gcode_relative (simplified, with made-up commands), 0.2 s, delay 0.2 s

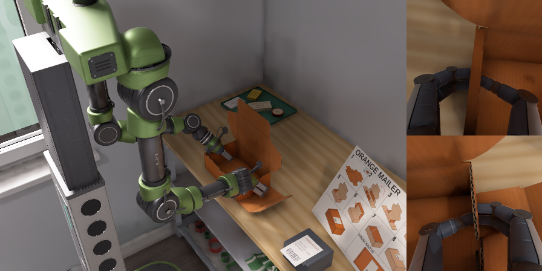R 524 -110 15, 65 3 -76, 2 -100 -2, 0, tips 0 -3 124, 12 11 131, -12 11 132. L 520 122 19, 58 4 -81, 3 -100 -3, 10, tips 0 15 128, 12 -12 131, -12 -12 131. Base. Camera -287 -1188 1296, 37 70 -60, 86 -51 -6

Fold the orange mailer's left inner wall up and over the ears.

T2 G91 G1 X0.0 Y0.0 Z0.0 A0.0 B0.0 C0.0 S10.9
